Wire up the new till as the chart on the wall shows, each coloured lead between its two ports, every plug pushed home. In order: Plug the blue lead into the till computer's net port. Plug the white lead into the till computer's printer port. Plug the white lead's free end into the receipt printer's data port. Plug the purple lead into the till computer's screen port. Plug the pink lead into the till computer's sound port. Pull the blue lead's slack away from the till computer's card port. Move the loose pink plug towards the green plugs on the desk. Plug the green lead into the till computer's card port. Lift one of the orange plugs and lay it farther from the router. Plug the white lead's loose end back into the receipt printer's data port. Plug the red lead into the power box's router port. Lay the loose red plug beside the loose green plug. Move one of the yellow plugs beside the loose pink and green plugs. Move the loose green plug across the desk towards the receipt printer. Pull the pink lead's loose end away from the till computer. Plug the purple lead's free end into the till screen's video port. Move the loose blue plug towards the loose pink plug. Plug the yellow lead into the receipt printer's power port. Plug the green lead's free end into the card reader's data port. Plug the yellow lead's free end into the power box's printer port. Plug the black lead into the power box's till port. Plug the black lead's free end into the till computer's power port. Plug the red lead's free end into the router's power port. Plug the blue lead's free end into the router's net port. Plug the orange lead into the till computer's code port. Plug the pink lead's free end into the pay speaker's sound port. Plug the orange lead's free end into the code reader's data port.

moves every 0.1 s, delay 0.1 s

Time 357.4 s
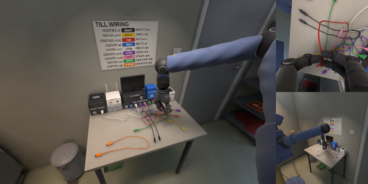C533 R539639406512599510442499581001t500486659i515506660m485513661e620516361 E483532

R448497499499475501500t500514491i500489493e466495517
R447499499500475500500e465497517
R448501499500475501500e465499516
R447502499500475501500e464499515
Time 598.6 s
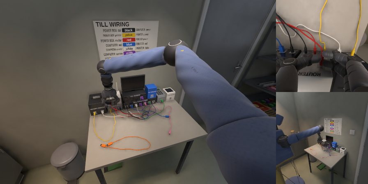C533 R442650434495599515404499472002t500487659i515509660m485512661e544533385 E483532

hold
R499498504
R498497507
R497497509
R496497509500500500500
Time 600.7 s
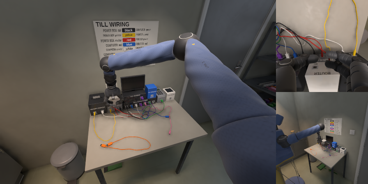C533 R457642426498599516400499492019t500479658i515520660m485519660e558524383 E483532

R560504498500528499500
R562504499500529499500e540504497
R561505499500530499500e535495494
R561505500501530498500e532491492
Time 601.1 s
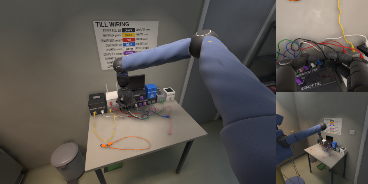C533 R483645425505599516406499534019t500479658i515520660m485519660e574522380 E483532

R560504499501529498500e534500493
R560505499500529498500e538509494
R562505500500530499500e538510493
R562505500500530498500e532498490
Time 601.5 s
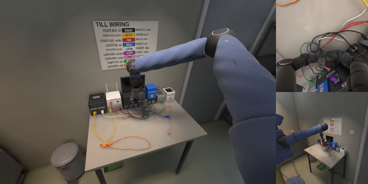C533 R509647425512598513429499570019t500479658i515520660m485519660e591522377 E483532

R561505500501530498500e530493488
R560503500501530498500e530500489
R561505500500529498500e535509489
R560505500500528498500e534512489
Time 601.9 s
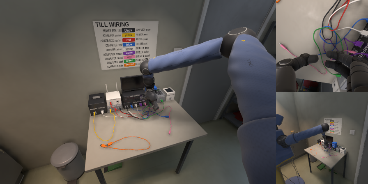C533 R535650426518598507465500594019t500479658i515520660m485520660e605522371 E483532

R558505500500528498500e534513488
R549503500500524499500e526511490
R539502500500519499500
R525500500500512499500
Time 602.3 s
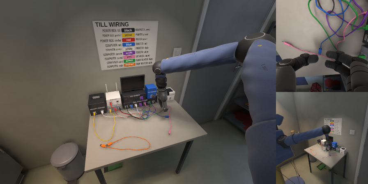C533 R556652426520598500500500600019t500479658i515520660m485519660e617525365 E483532

R513499499500507499500
R505499499
R501499498500501499500
hold
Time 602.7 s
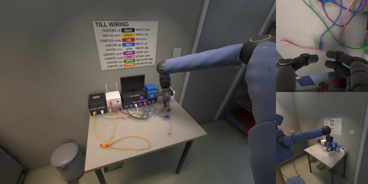C533 R560653425521598498506500600019t500479658i515520660m485520660e620526365 E483532

R499498499
hold
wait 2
R498505498500499501500
R497513497500499502500
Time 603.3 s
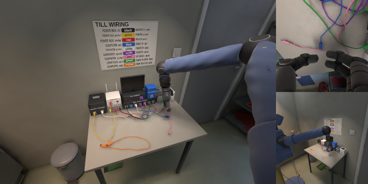C533 R560653426521598498506500600019t500479658i515520660m485520660e620527365 E483532

R497525496501499504500
R496534495501498505500e509521500
R496535496501498505500e508520500
R496530496500498505500e505518501
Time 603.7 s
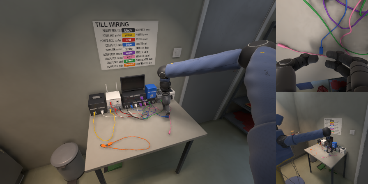C533 R558665424516599499504500600019t500479658i515520660m485519660e622534365 E483532

R498522497
R499516498
R500509499
R499505499
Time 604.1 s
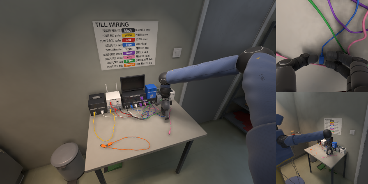C533 R558674424513599499503501600019t500479658i515520660m485519660e622538366 E483532

hold
hold
R500498499t500504500i500496500m500496500
Rt500505500i500495500m500495500
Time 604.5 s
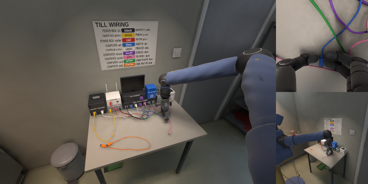C533 R558676424512599499503500600019t500479658i515520660m485519660e622539366 E483532

Rt500505500i500495500
Rt500501500i500495500m500500501
Rt500498500i500495500m500501500
Ri500495500
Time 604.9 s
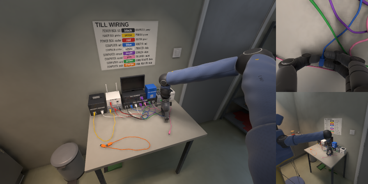C533 R558675424512599499503500600010t500482659i515514660m485517661e622539366 E483532

Ri500495500
Ri500495500
Ri500494500
Ri500494500
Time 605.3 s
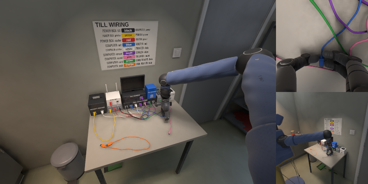C533 R558676424512599499503500600010t500480659i515509661m485517660e622539366 E483532

Rt500502499i500499499
Rt500504499i500499498m500497499
Rt500506498i500497497m500496498
Rt500506498m500495498
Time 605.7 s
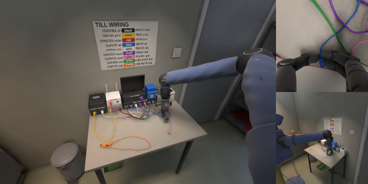C533 R558675424512599499503500600009t500481659i515507660m485517660e622539366 E483532

hold
hold
Rt500505498m500495498
hold
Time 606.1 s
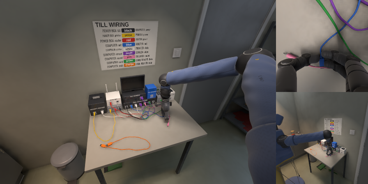C533 R558675424512599499503500600007t500482658i515507660m485517660e622539366 E483532

Ri500495498
hold
hold
hold
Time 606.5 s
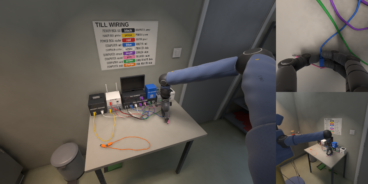C533 R558675424512599499503500600007t500482659i515507661m485517660e622539366 E483532

hold
hold
hold
hold
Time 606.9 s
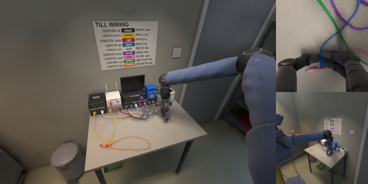C533 R558675424512599499503500600007t500482659i515507661m485517660e622539366 E483532

hold
hold
hold
hold
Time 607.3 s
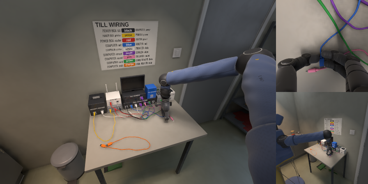C533 R558675424512599499503500600007t500482659i515507661m485517660e622539366 E483532

hold
hold
hold
hold
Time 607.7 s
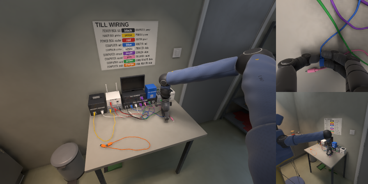C533 R558675424512599499503500600007t500482659i515507661m485517660e622539366 E483532

R497497499t500507497i500494497m500494498
R494496499501499500500t500511494i500491494m500490495
R488493498501496500500t500515492i500488493m500487494
R484488497500494500500t500515491
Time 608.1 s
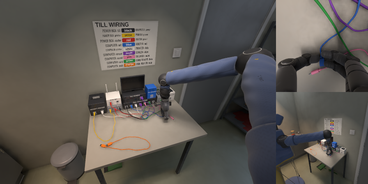C533 R555674424512599500500500600006t500483659i515506660m485516660e621538366 E483532

R479480496500489500500i500488493
R476474495500483500500m500487494e489485503
R470470493500477500500i500488493e485481504
R465468490500472500500e483479504
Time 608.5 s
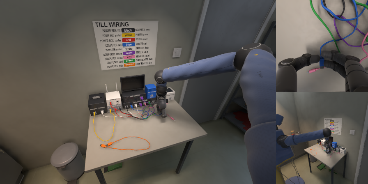C533 R545665422512599503477500597005t500483659i515506660m485516660e617532367 E483532

R460469489500469500500e480479505
R456472488500468500500e478481506
R453474489500467500500e475483507
R453476490500467500500e474485507
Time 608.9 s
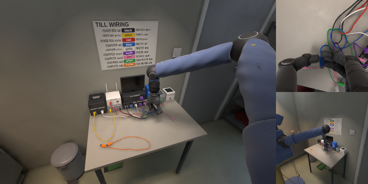C533 R527653418509599509435499576005t500483659i515506660m485516660e608522370 E483532

R454481492499468500500e474486507
R454485494499470501500e472490508
R455490498500472501500e471492508
R455493501500472501500
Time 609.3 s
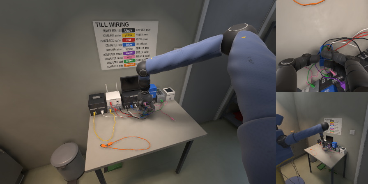C533 R508647417505599512409500541005t500483659i515506660m485516660e596516373 E483532

R455495502500472500500
R456495502500474501500
R460496501500476501500e473497506
R467496501500480501500e476496504
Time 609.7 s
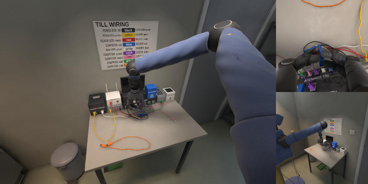C533 R490646418500599512400500503005t500483659i515506660m485516660e583514376 E483532

R477496500500486501500
R486497499500492501500
R494498499
R498498499501499500500
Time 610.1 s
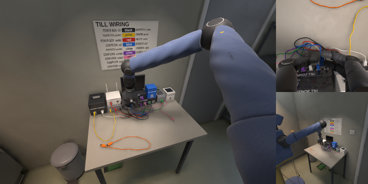C533 R483645419498599512401499489005t500483659i515506660m485516660e578513377 E483532

hold
hold
R499499499
hold
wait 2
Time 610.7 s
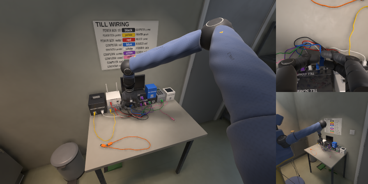C533 R483645419498599512401500489005t500483659i515506660m485516660e578513377 E483532

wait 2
R497498499500499500500
R493499500500498500500
R487500501500497500500
R482501502501495500500
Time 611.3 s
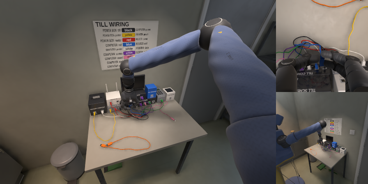C533 R481645420498599512401499486005t500483659i515506660m485516660e575513377 E483532

R476501503501494502500
R471502505500494504500
R469504509500495507500e490513506
R468505512500496509500e495515506
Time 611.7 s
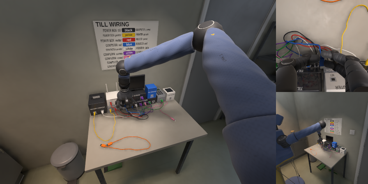C533 R470647422492599512403495478005t500483659i515506660m485516660e570516379 E483532

R473504513499497509500e501516505
R479504512499498508500
R487502509500499506500
R494501506
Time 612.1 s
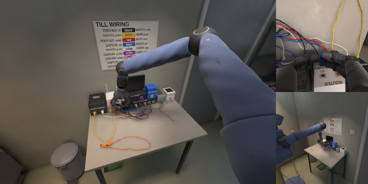C533 R460649428482598510404485475005t500483659i515506660m485516660e569521381 E483532

hold
hold
R499498499
hold
hold
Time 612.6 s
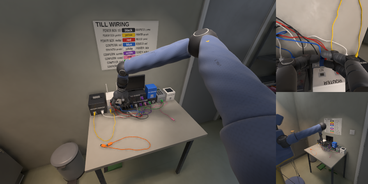C533 R460650429480597511405484475005t500483659i515506660m485516660e569522381 E483532

hold
R498498501
R497498503501501499500
R495499507501503498500
R493499510502504498500
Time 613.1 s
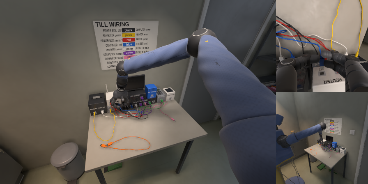C533 R459649431482598512404485477005t500483659i515506660m485516660e567522382 E483532

R493499511502504498500
R494499511501503498500
R495499508
R497499507
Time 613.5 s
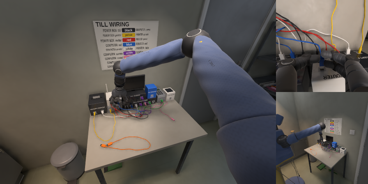C533 R457650436485598514403487481005t500483659i515506660m485516660e562523382 E483532

R498499504501500500500e492501501
hold
R498498500
hold
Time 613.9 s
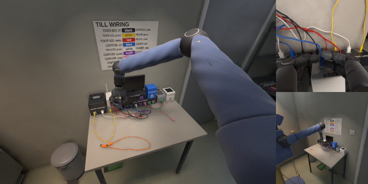C533 R456650437485598514403488480005t500483659i515506660m485515660e560522382 E483532

hold
hold
R498498504
R497498508
R496498509
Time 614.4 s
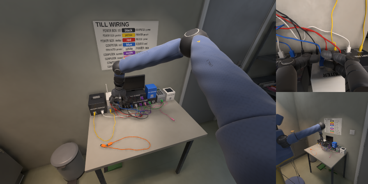C533 R456650438485598514403488480005t500483659i515506660m485515660e560522382 E483532

R496498510
hold
hold
R498499506
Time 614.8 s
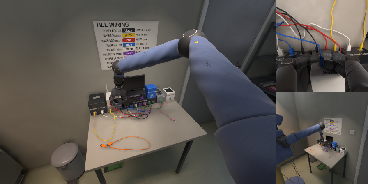C533 R455650440485598514403488480005t500483659i515506660m485515660e558523383 E483532

hold
R498499505t500516491
R499499502t500511493i500494495m500492495
R500499498t500502497i500506499m500500498
Rt500496500i500514500m500505500
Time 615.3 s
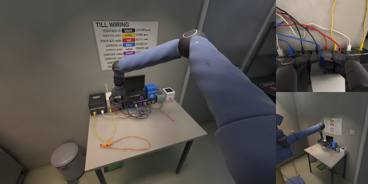C533 R456650440485598515403488480006t500483658i515507659m485516660e559523383 E483532

R500498498t500495501i500515501m500505500
R500496497t500495501m500505500
R501493495i500504500m500504500
R502489491t500499500i500501500
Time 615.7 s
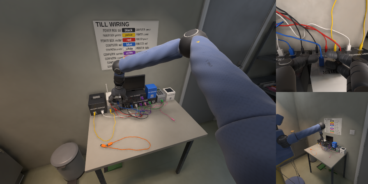C533 R456649438485598514403488480021t500477659i515521660m485521660e560522382 E483532

R503486486m500500501
R504484477500496499500t500501500m500499500e508488496
R504485468500490499500e510486495
R503491458500481499500e512488495
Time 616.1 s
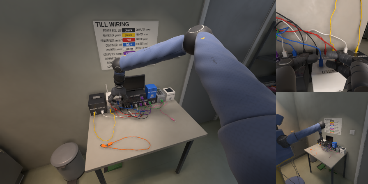C533 R458643430484598514404488474021t500478659i515521660m485521660e565517380 E483532

R501498451501472498500e511489495
R499504446502463498500e506491496
R497507444502459498500e503492497
R496509443502457499500e500494498
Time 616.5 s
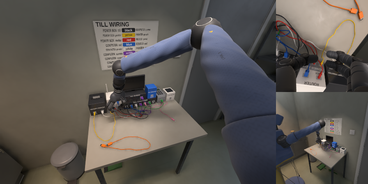C533 R457644408482598509428493431020t500478659i515521660m485521660e568511378 E483532

R496509442502456499500e497494498
R496509442502455499500e494493498
R496508443502456500500e492495499
R496509444502458501500e492498500
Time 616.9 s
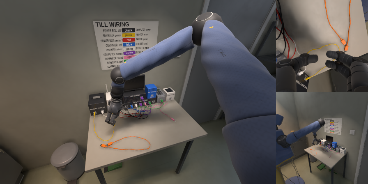C533 R455649384480598501483497401020t500478659i515521660m485521660e565507377 E483532

R496508447502461501500e490498500
R497507455501468501500e489499500
R497504464500476501500e491499500
R498502477500486501500
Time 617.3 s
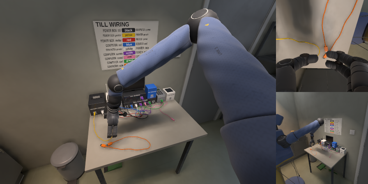C533 R454652365480598494531500405020t500478659i515521660m485521660e560505377 E483532

R499501487500493500500
hold
hold
R499499499
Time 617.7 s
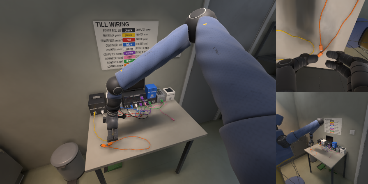C533 R454652362481598493537500407020t500478659i515521660m485521660e559505377 E483532

hold
hold
R499505499500499499500
R498514500501497498500
R497525501502494497500e487528511
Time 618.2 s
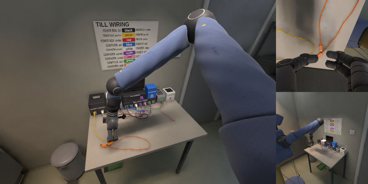C533 R454655362482598493538500408020t500478659i515521660m485521660e556507378 E483532

R497533502502493496500e485537514
R498535502502494496500e481532511
R498530501502495496500e478520506
R498522499e485515504
